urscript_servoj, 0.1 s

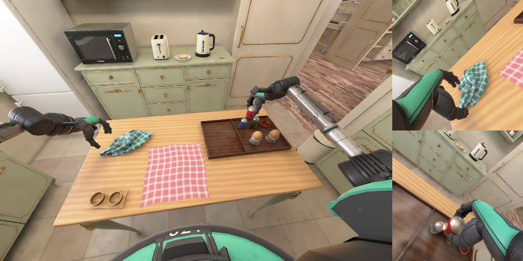R joints 37 48 -25 83 47 -66 12, 583 -378 136, -1 1 -100, 100 0 -1, 40, tips 16 19 124, 24 73 126, 6 73 125, -10 43 56, -22 41 51. L joints 61 79 -72 111 64 -46 28, 483 323 145, 0 -1 -100, -98 19 0, 62, tips 15 -8 125, 24 -85 125, 7 -85 125, -10 -40 66, -21 -39 59. Torso joints 368. Base. Head -8 46. Camera 90 -11 566, 67 -10 -74, -14 -99 0
servoj([0.6388, 0.8455, -0.4313, 1.4508, 0.8281, -1.1442, 0.2105]) # right
rq_move(149) # right
set_thumb([0.016, 0.019, 0.124]) # right
set_index([0.024, 0.073, 0.126]) # right
set_middle([0.006, 0.073, 0.125]) # right
set_ring([-0.010, 0.043, 0.056]) # right
set_little([-0.022, 0.041, 0.051]) # right
servoj([1.0616, 1.3817, -1.2588, 1.9323, 1.1163, -0.8105, 0.4969]) # left
rq_move(91) # left
set_thumb([0.015, -0.008, 0.125]) # left
set_index([0.024, -0.085, 0.125]) # left
set_middle([0.007, -0.085, 0.125]) # left
set_ring([-0.010, -0.040, 0.066]) # left
set_little([-0.021, -0.039, 0.059]) # left
set_torso([0.368])
set_base([0.000, 0.000, 0.0000])
set_head([-0.1397, 0.8041])

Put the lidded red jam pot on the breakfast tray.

servoj([0.6562, 0.8883, -0.4070, 1.3424, 0.8669, -1.1110, 0.1554]) # right
rq_move(189) # right
set_thumb([0.016, 0.032, 0.122]) # right
set_index([0.023, 0.066, 0.125]) # right
set_middle([0.006, 0.066, 0.123]) # right
set_little([-0.021, 0.041, 0.052]) # right
set_index([0.024, -0.086, 0.125]) # left
set_ring([-0.010, -0.040, 0.065]) # left
set_base([0.000, 0.000, -0.0001])
